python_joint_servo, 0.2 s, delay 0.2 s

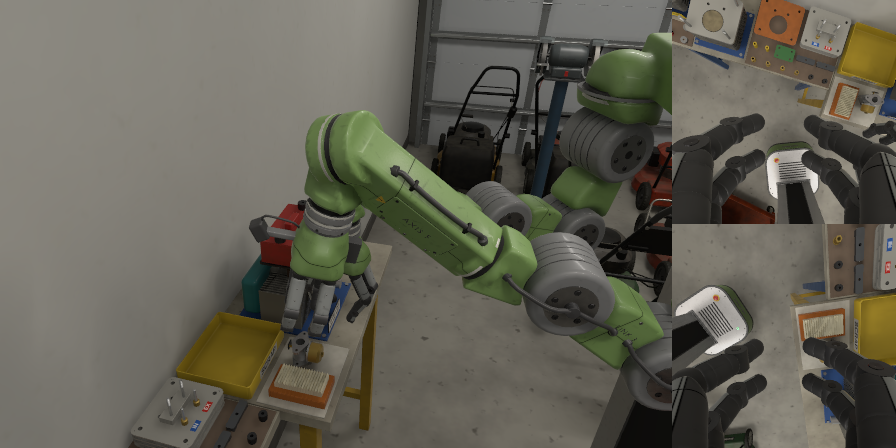R joints -12 13 82 23 105 164 146, 560 -97 1171, 0 0 -100, 88 -47 0, 33, tips 18 -25 146, 18 25 147, -18 24 147, -18 -25 147. L joints -13 37 77 14 118 151 -145, 632 68 1302, 23 -6 -97, -11 -99 4, 33, tips 18 25 146, 18 -25 147, -18 -25 147, -18 25 147. Torso joints 839. Base. Camera 636 617 1771, -8 -85 -51, -100 9 0
right.servo_j([-0.210, 0.223, 1.438, 0.402, 1.838, 2.866, 2.541])
right.gripper.move(0.033)
right.move_thumb(0.018, -0.025, 0.146)
right.move_index(0.018, 0.025, 0.147)
right.move_middle(-0.018, 0.024, 0.147)
right.move_ring(-0.018, -0.025, 0.147)
left.servo_j([-0.230, 0.641, 1.336, 0.251, 2.052, 2.639, -2.538])
left.gripper.move(0.033)
left.move_thumb(0.018, 0.025, 0.146)
left.move_index(0.018, -0.025, 0.147)
left.move_middle(-0.018, -0.025, 0.147)
left.move_ring(-0.018, 0.025, 0.147)
torso.move(0.839)
base.move(0.000, 0.000, 0.000)

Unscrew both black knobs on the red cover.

right.servo_j([-0.210, 0.225, 1.443, 0.395, 1.835, 2.868, 2.538])
right.gripper.move(0.034)
right.move_thumb(0.018, -0.026, 0.147)
right.move_middle(-0.018, 0.025, 0.147)
left.servo_j([-0.239, 0.331, 1.534, 0.223, 2.013, 2.679, -2.566])
left.gripper.move(0.034)
torso.move(0.838)
